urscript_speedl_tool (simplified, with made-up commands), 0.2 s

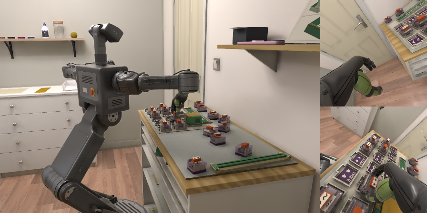R 87 410 1426, -8 99 -14, -25 12 96, 53, tips 15 12 124, 24 80 125, 6 80 125, -10 43 56, -22 42 51. L -271 339 1904, 0 100 0, -92 0 -39, 60, tips 15 -9 125, 24 -84 125, 7 -84 126, -10 -41 66, -21 -39 59. Base. Camera 1339, 0 24 97, 100 1 0

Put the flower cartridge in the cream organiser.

right: speedl(in_tool([0.003, 0.003, 0.018, 0.00, 0.00, -0.02]), a=5)
right: rq_move(154)
right: set_thumb([0.000, 0.000, 0.000])
right: set_index([0.000, 0.000, 0.000])
right: set_middle([0.000, 0.000, 0.000])
right: set_ring([0.000, 0.000, 0.000])
right: set_little([0.000, 0.000, 0.000])
left: speedl(in_tool([0.000, 0.000, 0.000, 0.00, 0.00, 0.00]), a=5)
left: rq_move(96)
left: set_thumb([0.000, 0.000, 0.000])
left: set_index([0.000, 0.000, 0.000])
left: set_middle([0.000, 0.000, 0.000])
left: set_ring([0.000, 0.000, 0.000])
left: set_little([0.000, 0.000, 0.000])
set_base([0.000, 0.000, 0.00])
